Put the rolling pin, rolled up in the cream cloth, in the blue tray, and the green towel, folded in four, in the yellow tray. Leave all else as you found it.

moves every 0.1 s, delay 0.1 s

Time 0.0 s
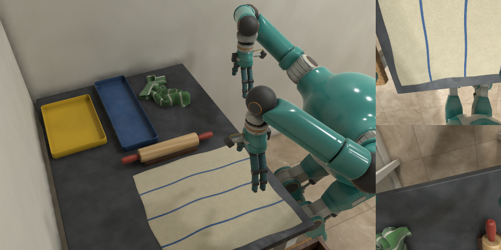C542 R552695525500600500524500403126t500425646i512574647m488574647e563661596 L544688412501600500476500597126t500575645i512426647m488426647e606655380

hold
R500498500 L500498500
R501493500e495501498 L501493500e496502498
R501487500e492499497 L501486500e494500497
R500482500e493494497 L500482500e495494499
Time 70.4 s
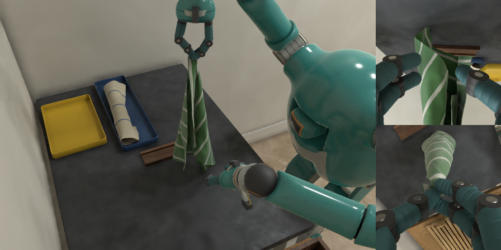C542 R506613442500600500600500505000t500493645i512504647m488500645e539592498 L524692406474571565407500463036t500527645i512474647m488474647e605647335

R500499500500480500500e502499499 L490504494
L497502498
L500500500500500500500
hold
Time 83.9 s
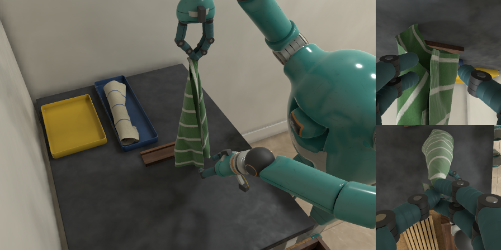C542 R506614442500600500594500534000t500493645i512504647m488500646e540592498 L518698420456571555422500437041t500530646i512471647m488471647e598638341

hold
hold
hold
hold
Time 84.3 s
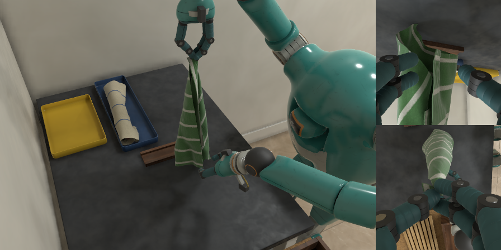C542 R506614442500600500594500534000t500493645i512504647m488500646e540592498 L518698420456571555422500437041t500530646i512471647m488471647e598638341

hold
hold
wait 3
L495504507
L490508514
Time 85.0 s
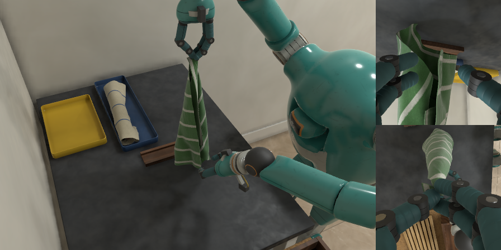C542 R506614442500600500594500534000t500493645i512504647m488500646e540592498 L517698420456571555422500437041t500530646i512471647m488471647e598638341

L487510518
L487509517
L488509516
L489509515
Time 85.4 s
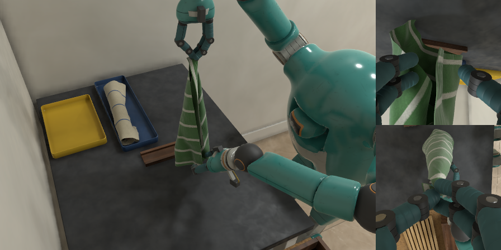C542 R506614442500600500594500534000t500493645i512504647m488500646e540592498 L512703428456571555422500438041t500530646i512471647m488471647e590640345

L493506510
hold
hold
hold
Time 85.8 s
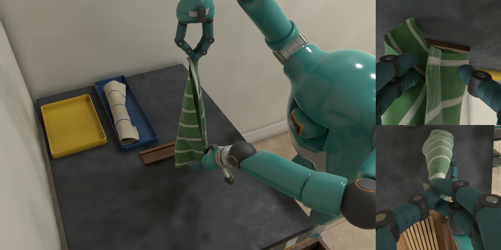C542 R506614442500600500594500534000t500493645i512504647m488500646e540592498 L509705431456571555422500438041t500530646i512471647m488471647e585641349

hold
hold
hold
hold
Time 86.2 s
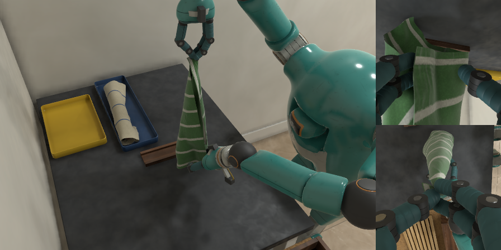C542 R506614442500600500594500534000t500493645i512504647m488500646e540592498 L509705431456571555422500437041t500530646i512471647m488471647e585641349

hold
hold
hold
hold
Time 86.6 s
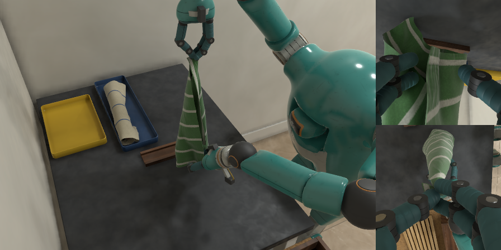C542 R506614442500600500594500534000t500493645i512504647m488500646e540592498 L509704431456571555422500437041t500530646i512471647m488471647e585641349

hold
hold
hold
hold
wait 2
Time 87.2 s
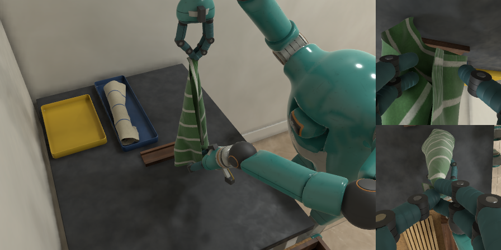C542 R506614442500600500594500534000t500493645i512504647m488500646e540592498 L509704431456571555422500437041t500530646i512471647m488471647e585641349

hold
hold
hold
hold
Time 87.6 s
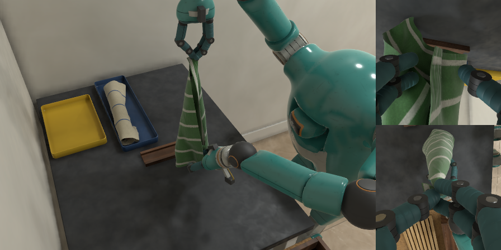C542 R506614442500600500594500534000t500493645i512504647m488500646e540592498 L509704431456571555422500437041t500530646i512471647m488471647e585641349

hold
hold
hold
hold
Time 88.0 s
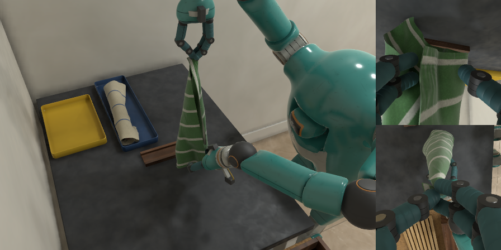C542 R506614442500600500594500534000t500493645i512504647m488500646e540592498 L509704431456571555422500437041t500530646i512471647m488471647e585641349

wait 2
Ri500493497 Lt500495500i500505500m500506500
Rm500496498
Lt500495500i500505500m500506500
Lt500495500i500505500m500506500
Lt500495500i500505500m500506500
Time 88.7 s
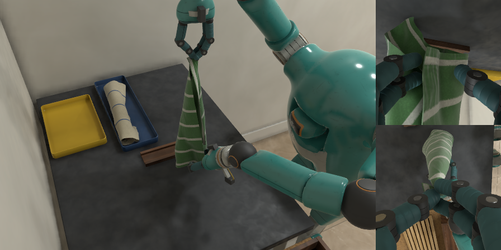C542 R506614442500600500594500534000t500493645i512504647m488500645e540592498 L509704431456571555422500437033t500526645i512475647m488476647e585641349

Lt500495500i500505500m500506500
Lt500495500i500505500m500506500
Lt500495500i500505500m500506500
Lt500495500i500505500m500506500
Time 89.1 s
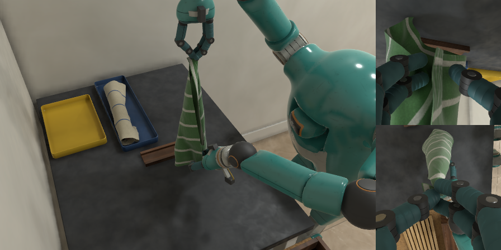C542 R506614442500600500594500534000t500493645i512504647m488500645e540592498 L509704431456571555422500437019t500519645i512481647m488483647e585641349

Lt500495500i500505500m500506500
Lt500495500i500505500m500506500
Lt500495500i500506500m500506500
Lt500495500i500506500m500506500
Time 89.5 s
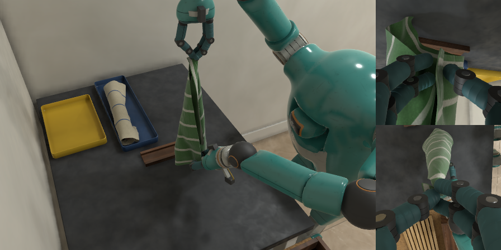C542 R506614442500600500594500534000t500493645i512504647m488500645e540592498 L509704431456571555422500437007t500513645i512487647m488490647e585641349

Lt500495500i500506500m500506500
Lt500495500i500506500m500506500
Lt500495500i500506500m500505499
Lt500494499i500506499
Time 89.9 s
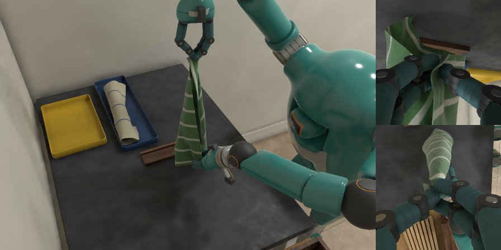C542 R506614442500600500594500534000t500493645i512504647m488500645e540592498 L509704431456571555422500437000t500508646i512494647m488495648e585641349

Lt500496498i500503498m500506497
Lt500492496i500506497m500509496
Lt500489495i500508496m500511495
R499504502499500501500 L503494492499501498500t500488495i500509496m500511495
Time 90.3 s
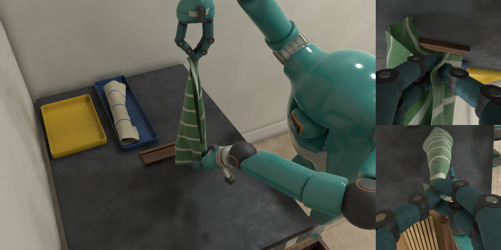C542 R506614442500600500594500534000t500493645i512504647m488500645e540592498 L509704431456571555422500437000t500508646i512496647m488496648e585641349

R498514506496500502500 L509481476495503494500
R497522509494499504500e488502540 L514470464492505492500
R497524510494499504500e485507541 L517467461492506491500
R497525509494500504500e484512538 L518467461492506490500
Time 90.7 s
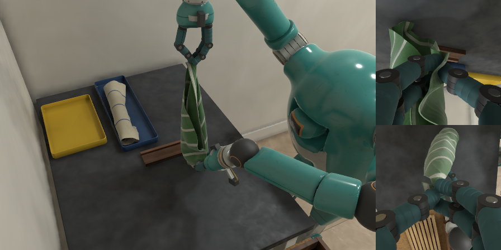C542 R505618443498600496594503534000t500493645i512504647m488500645e537592508 L512699424461576553420501440000t500507646i512496647m488496648e591638345

R497525508493500503500t500507497e485515535 L517464462491506491500
R498528507493499502500e484519531 L516462467490505493500
R500530505493499500500e482523527 L514457472489504495500
R500532503493499499500i500492497e483524524 L513453476487504497500
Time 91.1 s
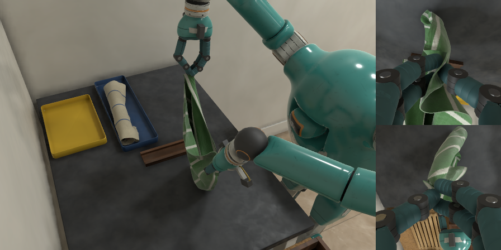C542 R504629447492599487594512533000t500493645i512504647m488500645e530598523 L520685407476586545416505446000t500507646i512496647m488496648e599631343

R499534501493499498500 L512452479486504499500
R500534501493499498500 L512451480486504499500
R501534501493499498500 L512451479486503499500e505474512
R501534500493499498500 L511452481487503499500e504473514
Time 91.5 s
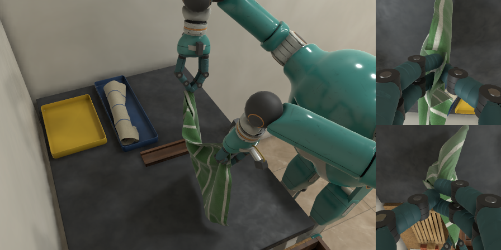C542 R504645448494597475593514533000t500493645i512504647m488500645e524608533 L527662396482594527413497451000t500507646i512496647m488496648e602620346

R502534497493499498500t500508496 L510453483487503498500
R505534491492499497500 L507454488489503497500
R511534482491499497500 L502456496491502495500
R516533473491499497500e493510496 L498458503493501494500
